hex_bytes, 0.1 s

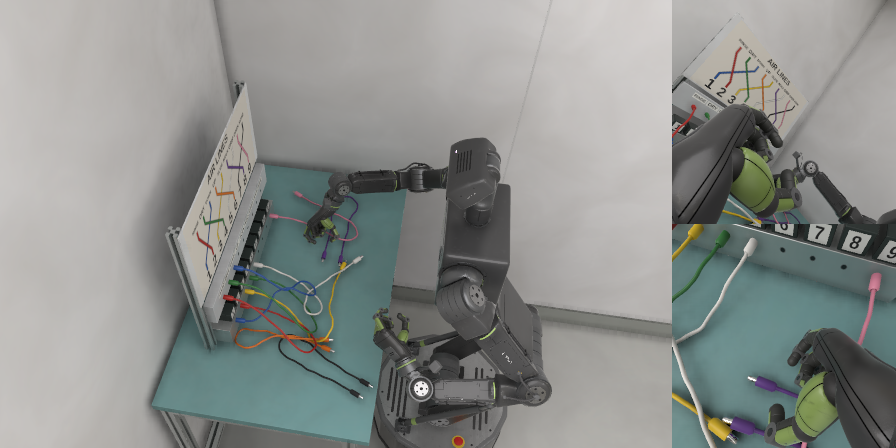R -69 1702 1332, 22 84 -50, -93 34 16, 32, tips 15 14 109, 16 79 110, 7 43 74, -9 40 66, -21 39 59. L 132 1497 938, 10 -9 99, 87 49 -5, 17, tips 17 -25 106, 17 -69 108, 6 -44 75, -10 -40 66, -21 -39 59. Base. Camera 1746, -1 77 64, 100 2 0

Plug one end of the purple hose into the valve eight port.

7FB80B8197148047A7D0B80384D7E081C78A7D28008007E58018017E97FE8007F3800800800800800800D29800800800800800800800800800800800800800800800800800800
